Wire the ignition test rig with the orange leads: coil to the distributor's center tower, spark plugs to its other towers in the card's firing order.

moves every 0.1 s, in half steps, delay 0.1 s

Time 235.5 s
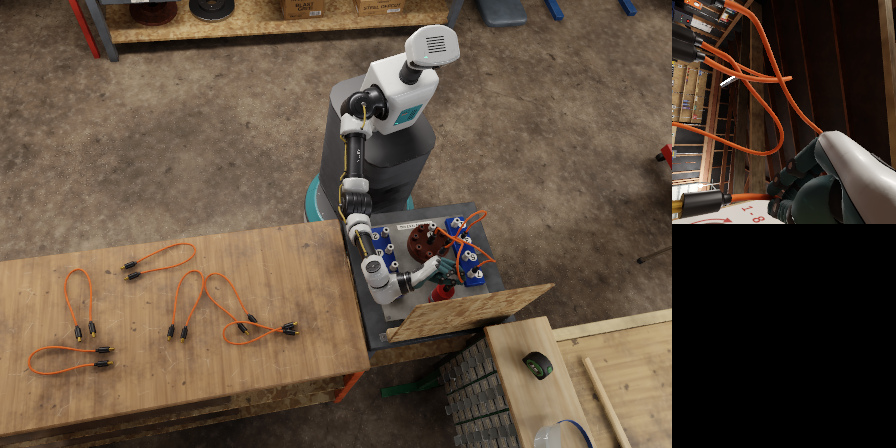C562 R628820377594499466526437574000t515536625i524550626m503552626r490543556l478541551e558851448

R463484523493498522500
R451494526490498530500
R446502527489498532500
R443506528487498535500
R442508529488498536500
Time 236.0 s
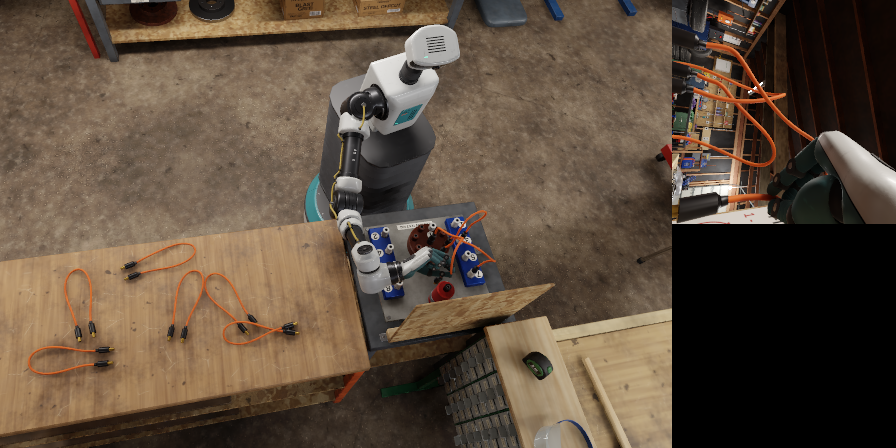C562 R618818382593515467536448578000t515536625i524550626m503552626r490543556l478541551e551851449

R438514531488498536500
R436522533490498535500
R435526534490496535500
R434528536490496535500
R431528537488498536500
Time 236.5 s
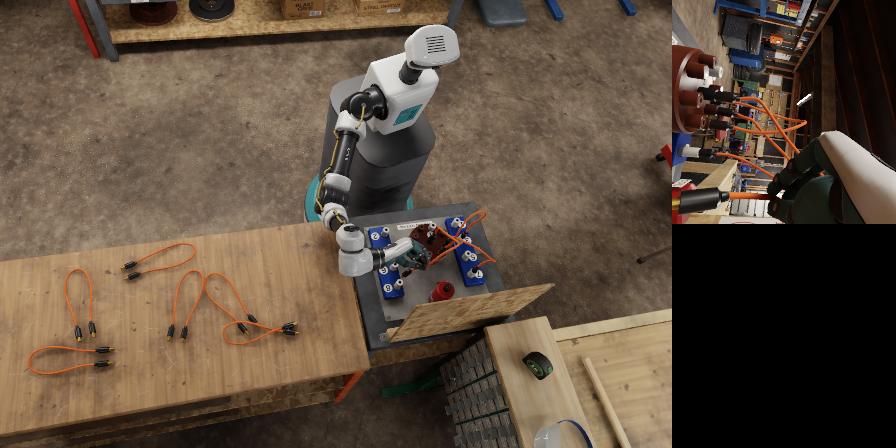C562 R600826390584542465548472583000t515536625i524550626m503551626r490543556l478541551e536850451

R432528535488498536500
R435526534490496535500
R438530534489496532500
R450536528492498524500
R463540523495498516500
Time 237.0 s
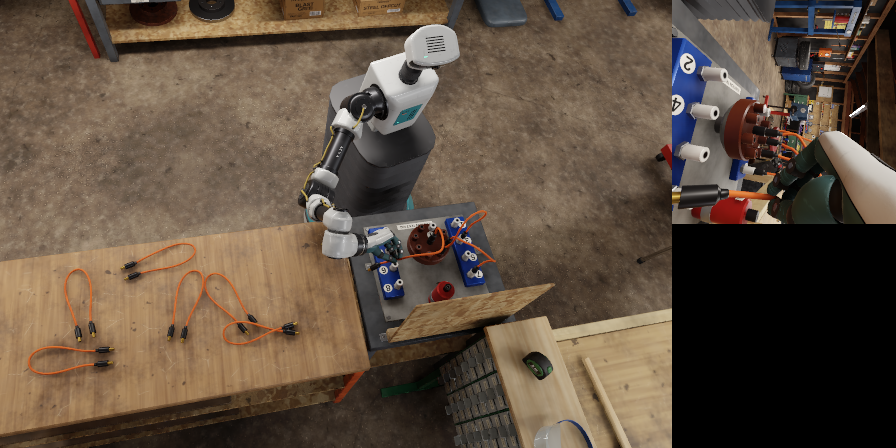C562 R582835398569561461552496586000t515536625i524550626m503551626r490543556l478541551e523850457

R477546518
R485548514
R487552511
R490548510
R490542510499500502500
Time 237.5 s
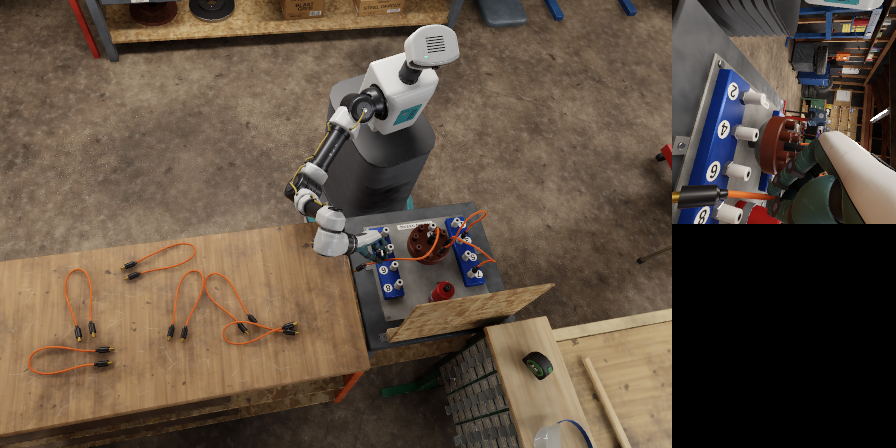C562 R577847401566564461551499586000t515536625i524550626m503551626r490543556l478541551e516853462

R493532510
R497518508
hold
hold
hold
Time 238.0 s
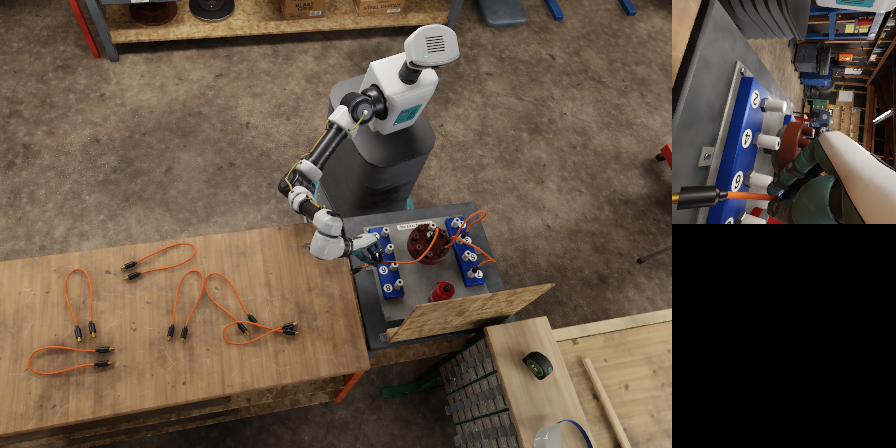C562 R575855402566564461551500586000t515536625i524550626m503551626r490543556l478541551e512855466

hold
R505500506502500494500
R513506509503498485500
R519512514505496476500
R523514517506496472500
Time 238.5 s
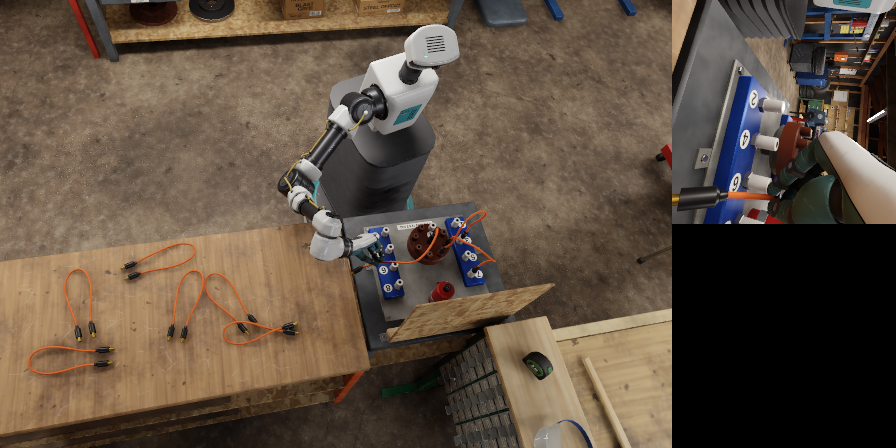C562 R576856403569562462551497586000t515536625i524550626m503551626r490543556l478541551e511855467

R523516517504496474500
R519516514504496478500
R513516509503498485500
R505516506
R502514504
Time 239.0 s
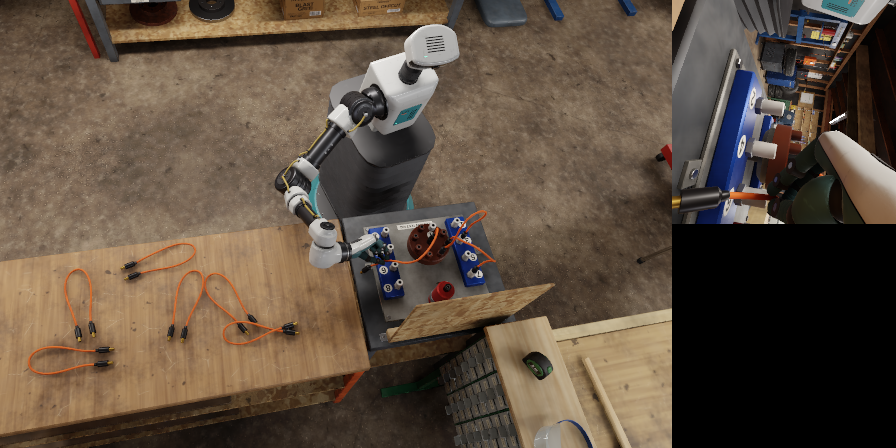C562 R581860406581548467546483587000t515536625i524550626m503551626r490543556l478541551e508858471

R500510503
hold
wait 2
R502496504t502526490
Rt502518493i498495498m502495496r500499502l500500501
Rt500502497i500508500m502506498r500498506l500499503
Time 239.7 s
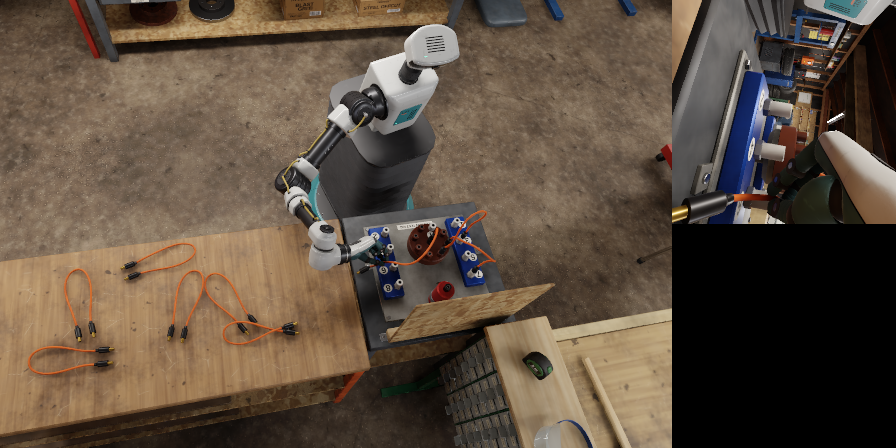C562 R582863406582547467546482587000t515536625i524550626m503551626r490543556l478541551e508860472

Rt500491499i501517501m502516500l500499505
Rt499487500i500520500m502517500r500499508l500499504
Ri500512499r500499505
Rt500495500i499503499m501504500r500499503l500500502
Rr500500501
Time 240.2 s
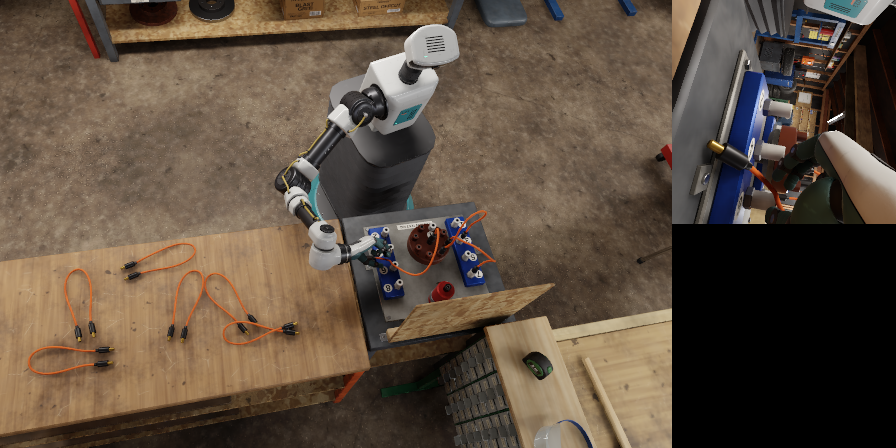C562 R582863406581547467546482587028t515526624i524570626m506569625r490540565l478540556e508860472

R496494505m500499500l501500502
R492492507
R487488508
R483486510l500499501
R479482512
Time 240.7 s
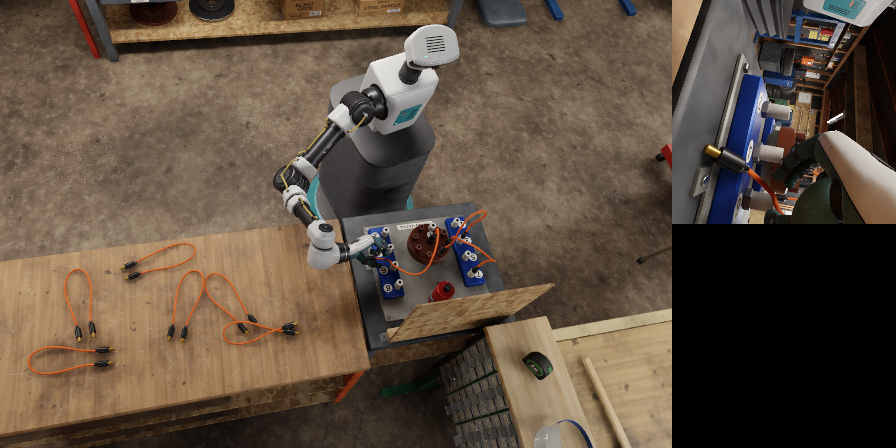C562 R580861407581547467546482587028t515525624i523569626m506569625r490540566l479540558e505857473

R475480514
R469478515
R467476518
R468478516
R476482512
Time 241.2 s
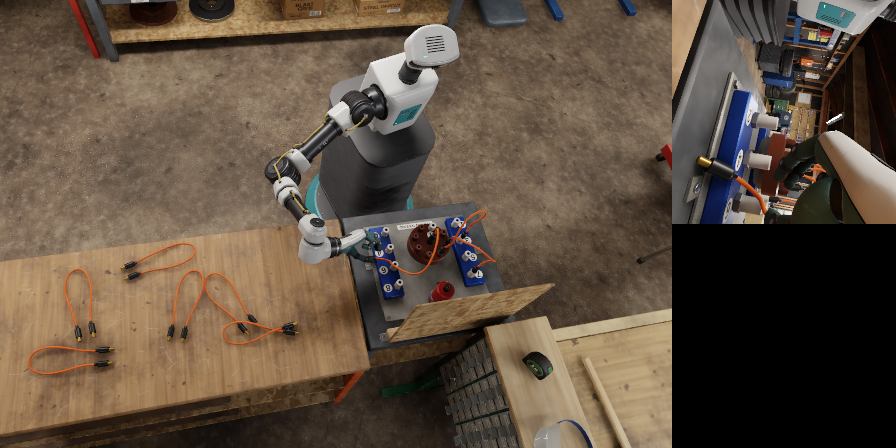C562 R573857410581547467546482587028t515525624i523569626m506569625r490540566l478539559e499850476

R487490508
hold
hold
hold
Rt500499500i500502500m500499500
Rt500491502i499511502m499492496
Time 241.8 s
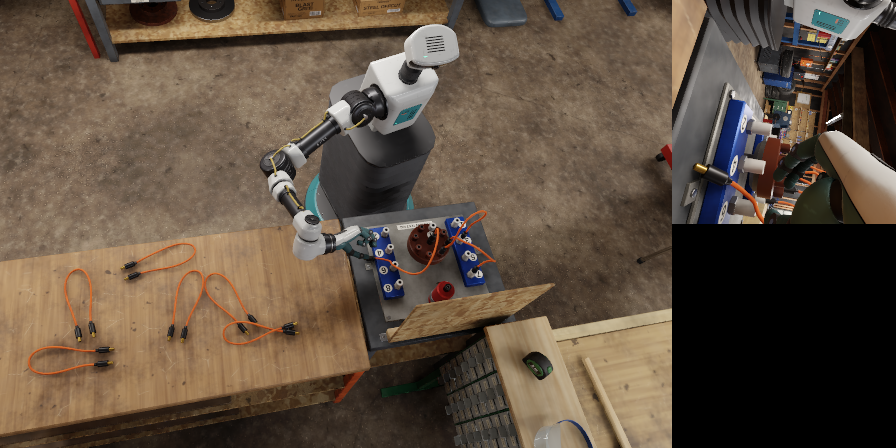C562 R569856411581547467546482587029t515525624i523569626m506568625r490540566l478539559e496845478

Rt500478502i496524502m499479477
Rt500469500i495531499m499477461
Rt500472497i494525496m501487460
Ri495513496m501496473
hold
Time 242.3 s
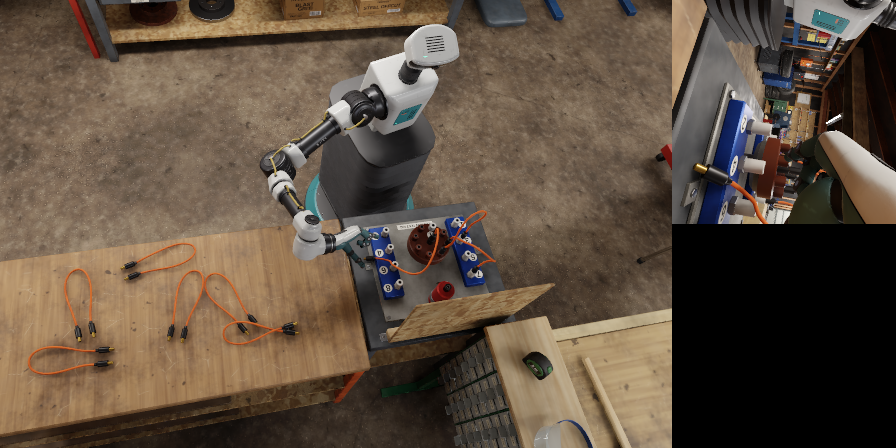C562 R569856411581547467546482587066t515492624i517603625m506544582r490540566l478539559e496845478

hold
Rm500500498
Rm500500499
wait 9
R502494504
R502482504497498500500e503494500
R499462504e507482500
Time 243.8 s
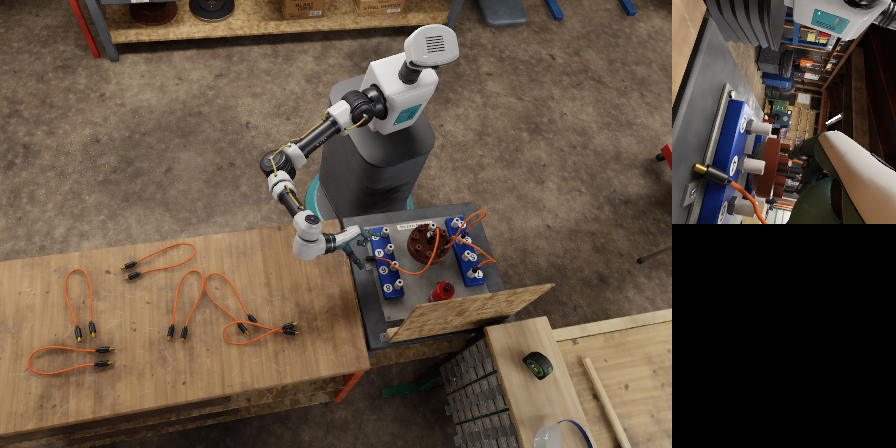C562 R569855411582547467546482587072t515488623i515605624m506544574r490540566l478539559e496845478

R499446504498500499500e510470500
R501440506e512468501
R502446504e514472498
R502454501e514474498
R503460500e514474498
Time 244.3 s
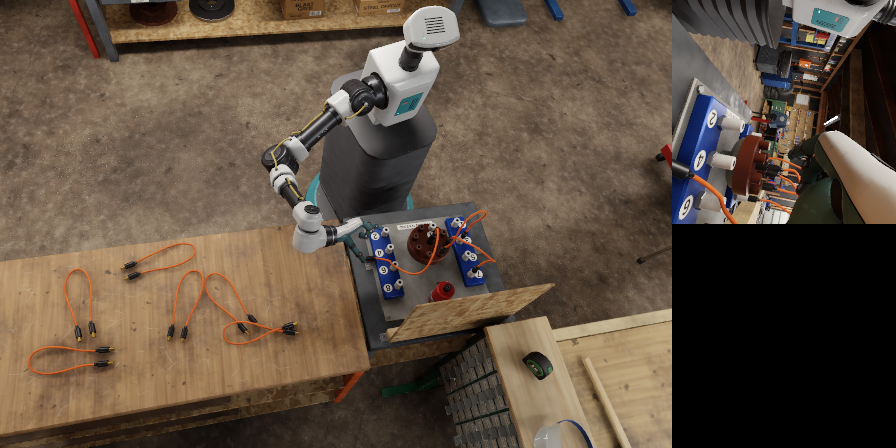C562 R569842412582547467545483588072t515488623i515605624m506544574r490540566l478539559e497838478

R502466501e513472499
R500480503502500501500e512480501
hold
R503500502
hold
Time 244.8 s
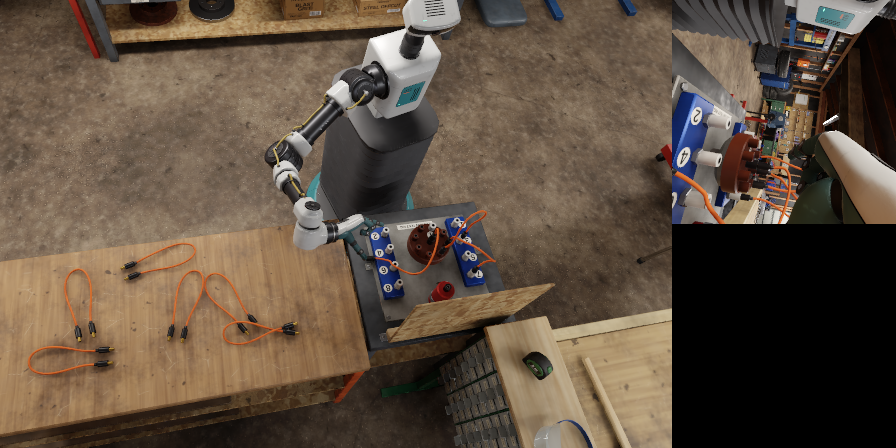C562 R569837411582547467545483587072t515488623i515605624m506544574r490540566l478539559e500832478

hold
hold
hold
hold
B499498504
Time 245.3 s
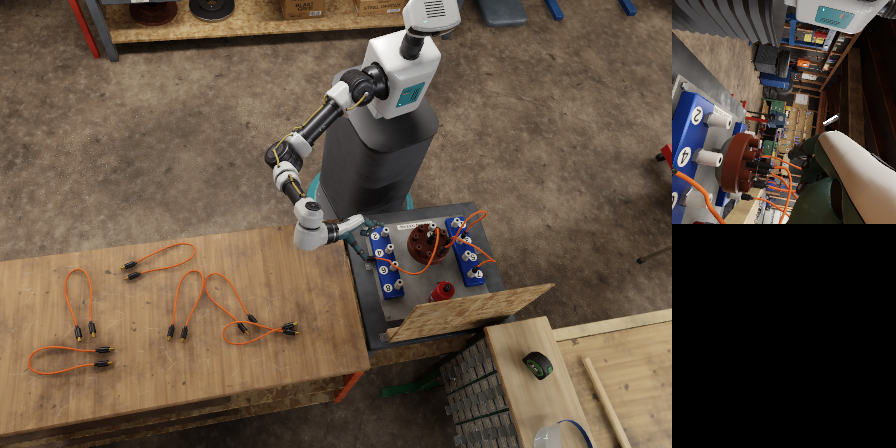C562 R570837411582547467545483587072t515488623i515605624m506544574r490540566l478539559e500833478

B496493512
R499496502 B492486523
B489480533
B487474543
B485469551
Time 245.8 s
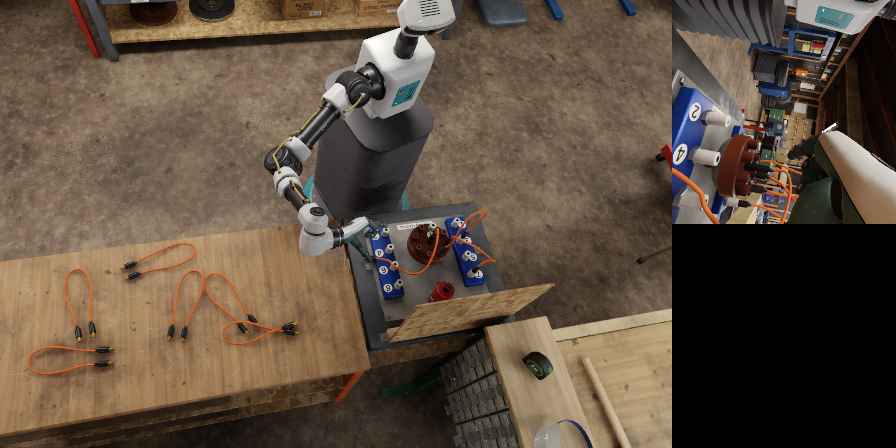C562 R574837410585547475537483591072t515488623i515605624m506544574r490540566l478539559e499833470

B483466556
B482464560
B481463562
B481463562
B482463561
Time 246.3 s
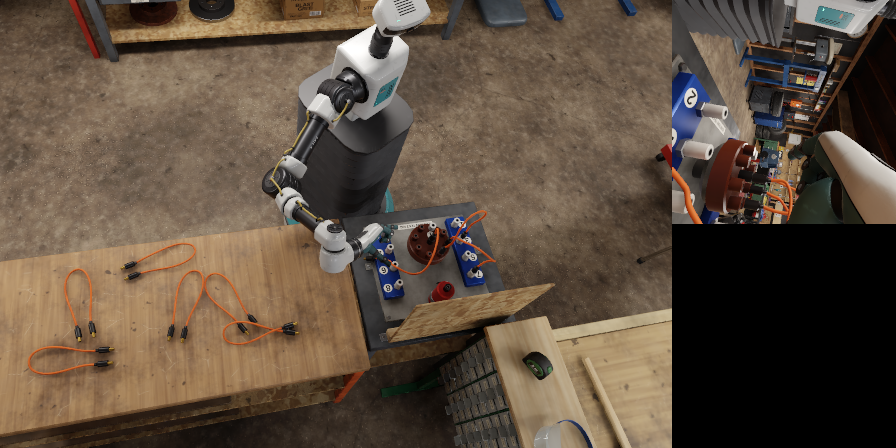C562 R586837408588547494516482597072t515488623i515605624m506544574r490540566l478539559e500833450

B483465557
B485470550
B487475543
B490480535
B493486524
